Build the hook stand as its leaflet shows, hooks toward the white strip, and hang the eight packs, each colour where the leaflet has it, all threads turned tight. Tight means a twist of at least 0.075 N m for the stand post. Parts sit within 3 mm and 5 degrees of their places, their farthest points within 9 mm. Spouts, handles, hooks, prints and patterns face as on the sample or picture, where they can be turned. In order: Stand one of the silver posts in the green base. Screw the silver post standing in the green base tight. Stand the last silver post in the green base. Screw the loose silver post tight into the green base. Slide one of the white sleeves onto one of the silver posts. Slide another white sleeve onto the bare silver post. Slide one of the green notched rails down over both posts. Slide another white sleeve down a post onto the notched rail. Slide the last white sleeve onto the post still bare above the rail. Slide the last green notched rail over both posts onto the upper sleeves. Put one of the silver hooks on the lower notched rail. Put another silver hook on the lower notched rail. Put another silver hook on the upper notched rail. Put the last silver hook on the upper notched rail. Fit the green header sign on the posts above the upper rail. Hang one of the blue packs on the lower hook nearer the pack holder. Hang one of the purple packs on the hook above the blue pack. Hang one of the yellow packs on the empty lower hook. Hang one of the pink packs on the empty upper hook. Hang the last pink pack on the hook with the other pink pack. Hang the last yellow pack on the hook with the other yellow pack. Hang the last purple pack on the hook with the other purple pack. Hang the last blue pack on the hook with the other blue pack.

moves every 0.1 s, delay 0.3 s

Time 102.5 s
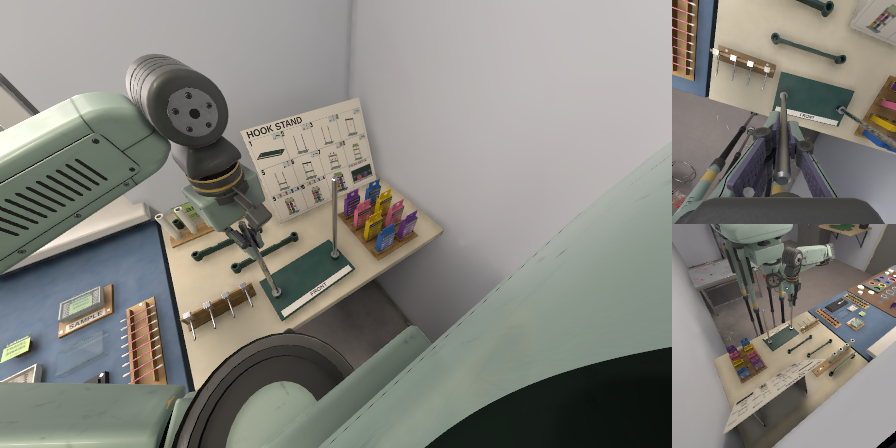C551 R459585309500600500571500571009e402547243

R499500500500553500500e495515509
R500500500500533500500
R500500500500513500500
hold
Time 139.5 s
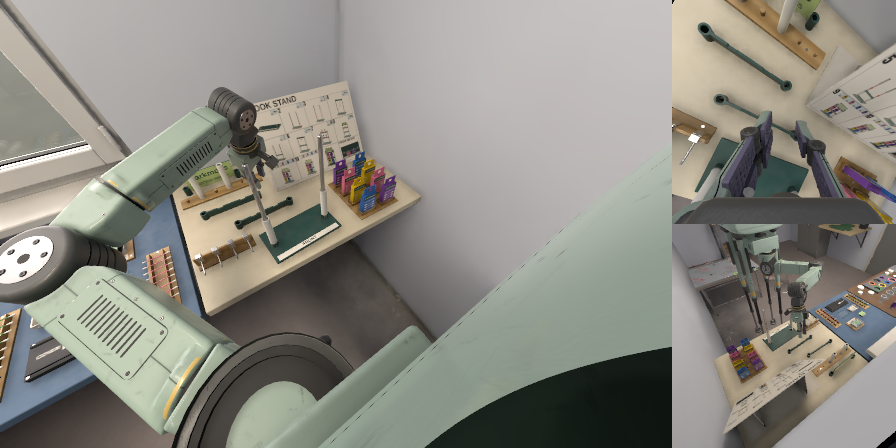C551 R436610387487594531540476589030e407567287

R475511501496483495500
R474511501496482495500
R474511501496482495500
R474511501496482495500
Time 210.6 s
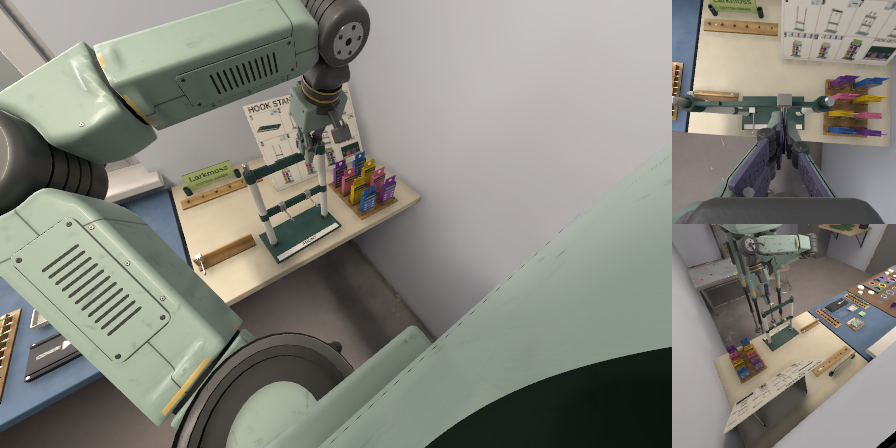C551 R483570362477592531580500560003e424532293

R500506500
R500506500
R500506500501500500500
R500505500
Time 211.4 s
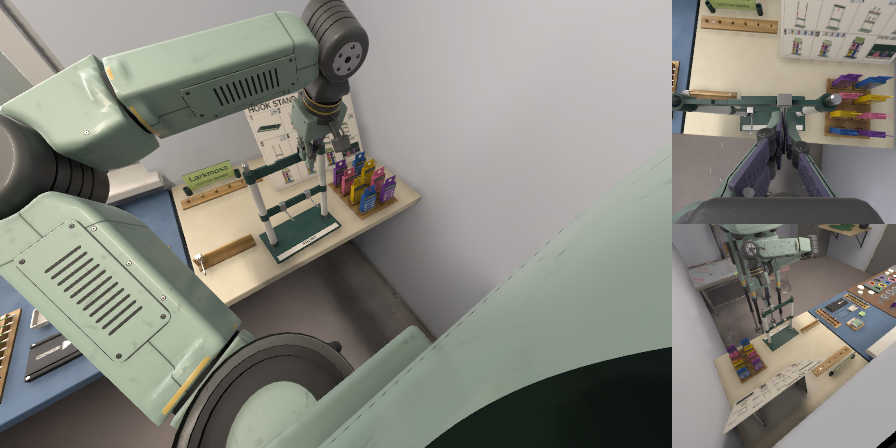C551 R483575362477592532580499560003e423534293

R500506500
R500506500
R500504500
R500502500
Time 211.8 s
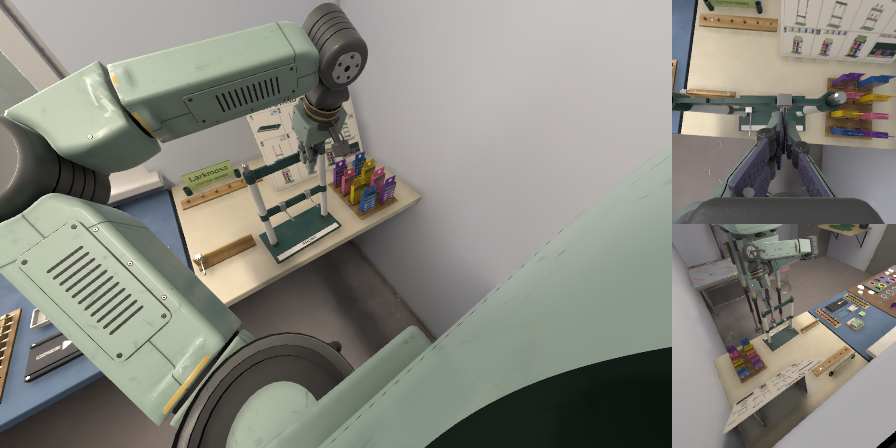C551 R483577362477592532580499560003e423534293

hold
R500501500499500500500
R500500500
hold
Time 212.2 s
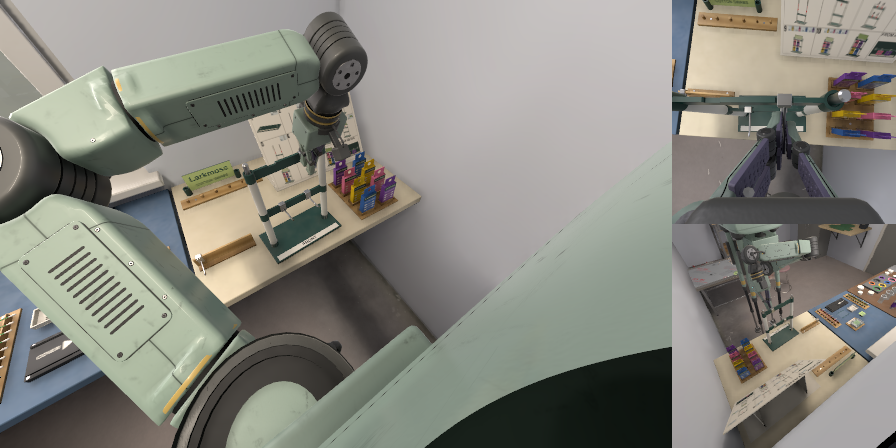C551 R483579362476592532580499560003e422535293

R500500500500500500500
hold
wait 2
R500500500500500500510
R500500500500500500509
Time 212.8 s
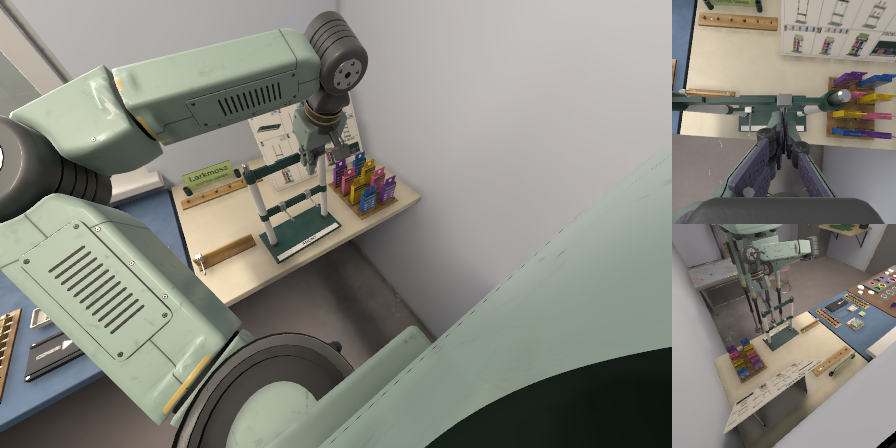C551 R483578362476592532580500560003e422535293

hold
hold
hold
hold
hold
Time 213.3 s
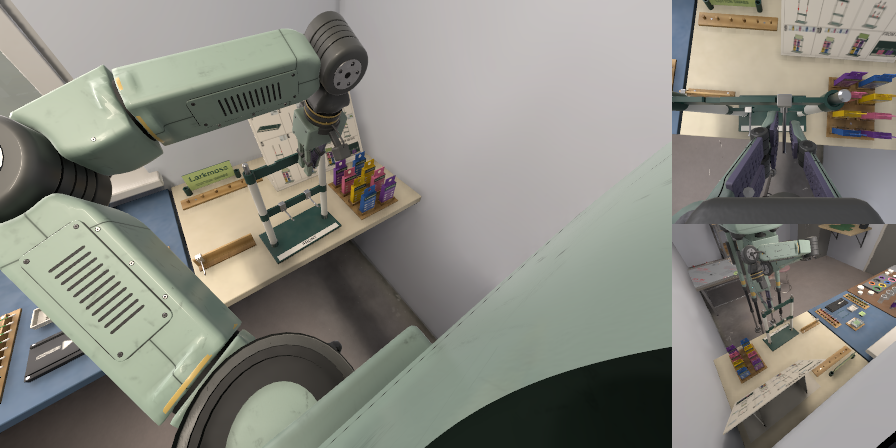C551 R483578362476592532580500560015e422535293

hold
R502492497
R503484494500500500507
R501480489
R495483484
R483491477
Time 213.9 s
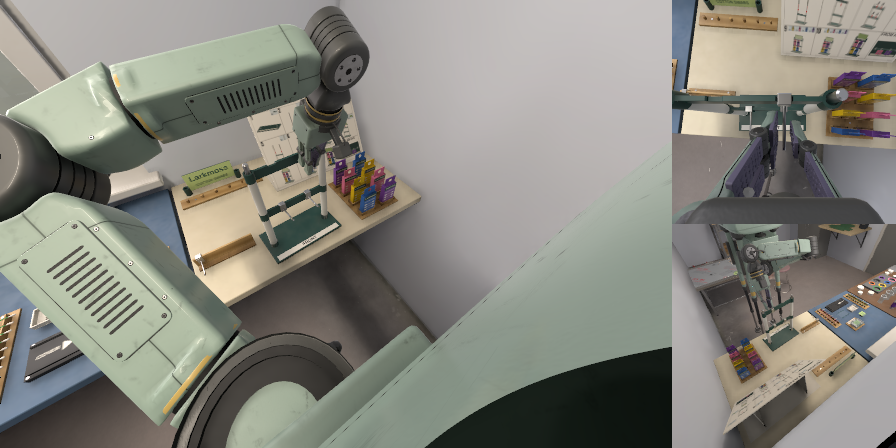C551 R483576361476592532580500560015e423534293

R472500470500501500500
R465509468
R462515469
R460520470500501501500
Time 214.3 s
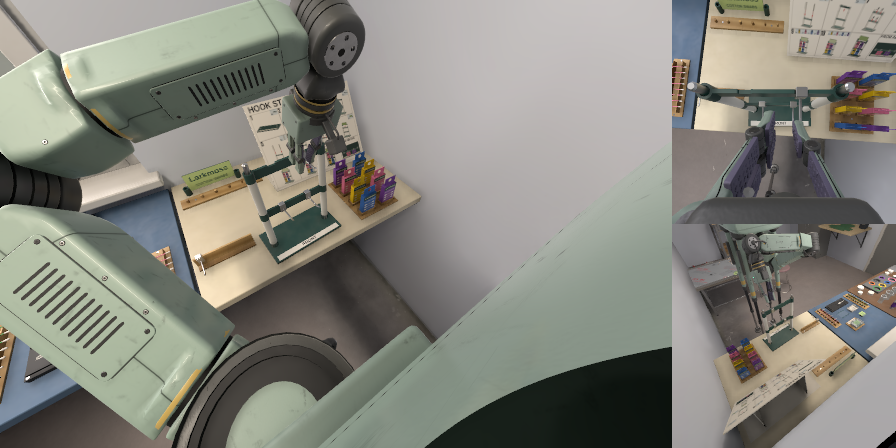C551 R479571353476592532580500560022e420532287

R461523473
R460526474e480525450
R460528477499501500500e486519445
R461530478e489523446
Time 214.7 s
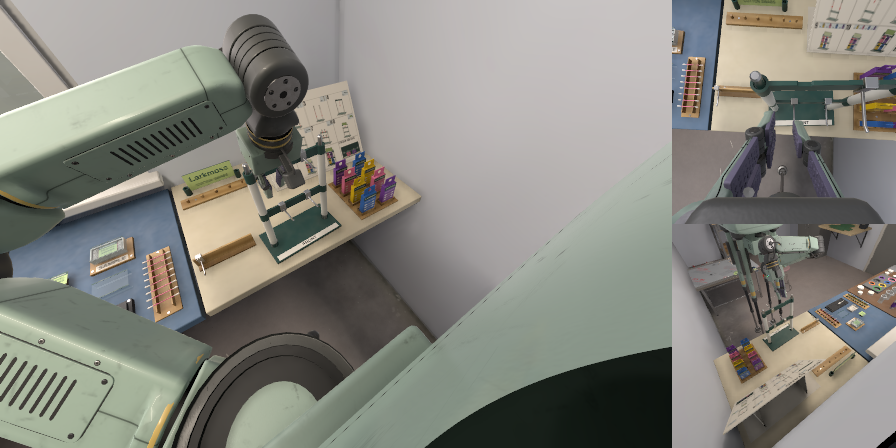C551 R463577340476591534581499558022e408541269

R462531480
R462533483500501500500
R462534485
R462534486500501501500
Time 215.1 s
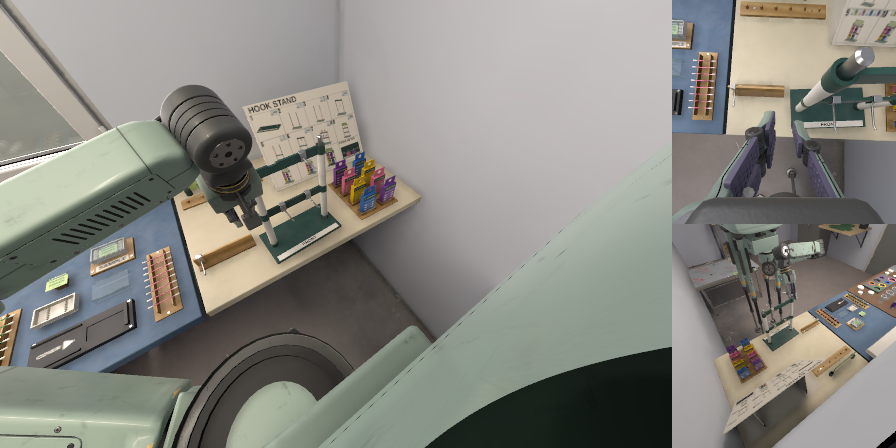C551 R446590330477591533582500558022e401552247

R463534487
R463535489
R462537491500501500500
R463538495
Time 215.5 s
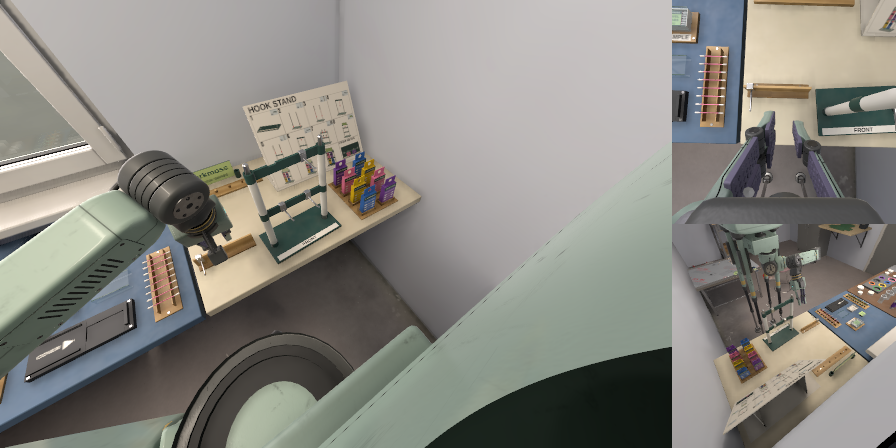C551 R430604324477591534583500556022e400567228

R466537497
R476532501
R484525504500501501500e502515499
R492516504e501512502
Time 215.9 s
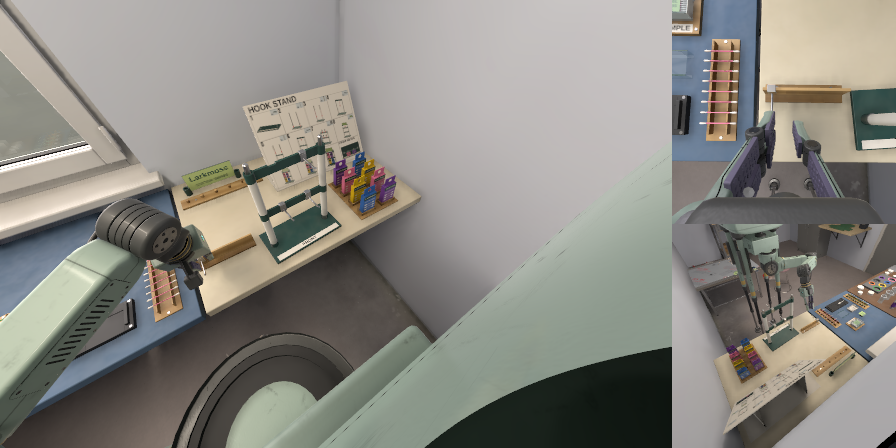C551 R414620321478591534584499555022e403580215

R497508503e500505503
R499503501
hold
R500500500
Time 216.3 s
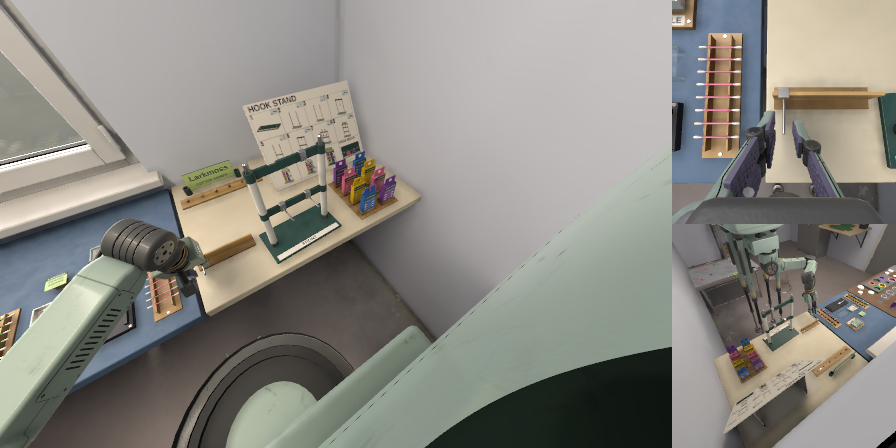C551 R408630322478591535584500554022e405587213

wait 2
R498509504499500500493
R496518507499499499500
R496522508
R496518507500500500500
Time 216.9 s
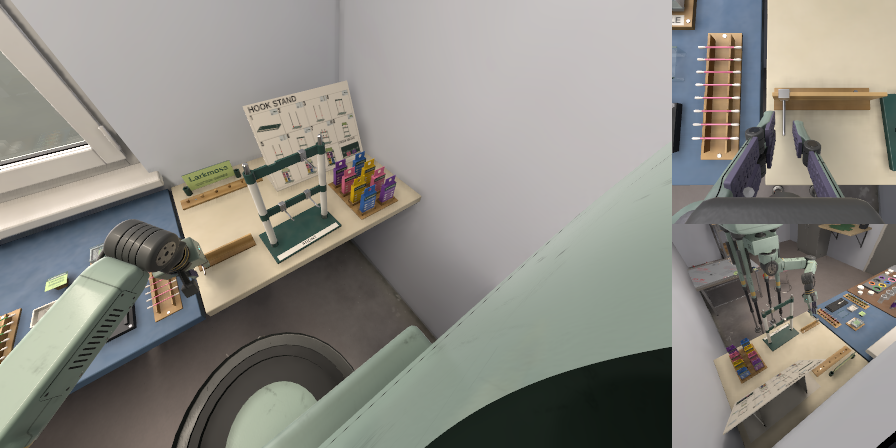C551 R408630322478591535584500554022e405587213

R497511504
hold
hold
R500499500500500500485
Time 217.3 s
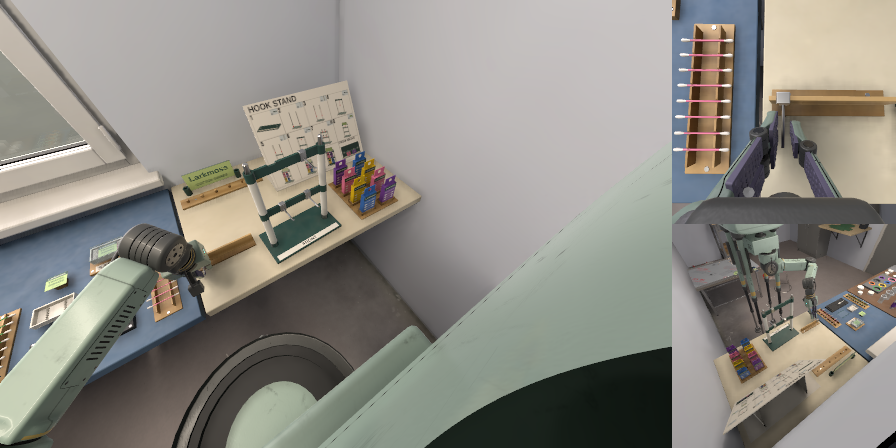C551 R406638325478592533584500555015e404590216

hold
R500500500
hold
hold
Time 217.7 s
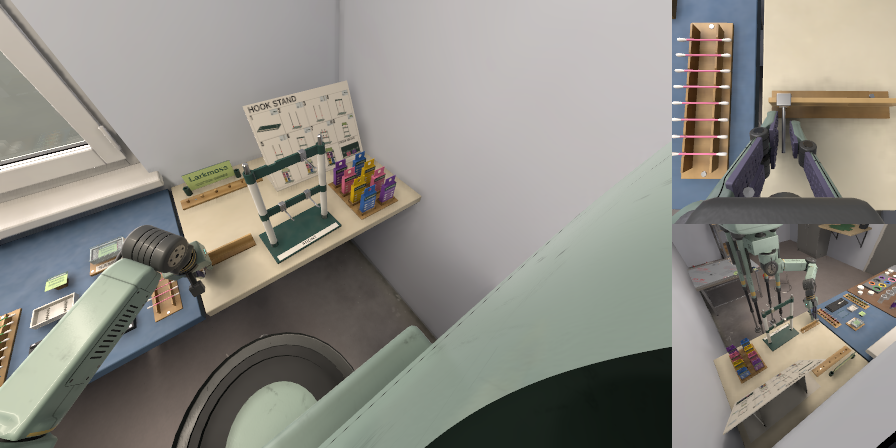C551 R406639325478592533584500555012e404590216

hold
hold
hold
hold
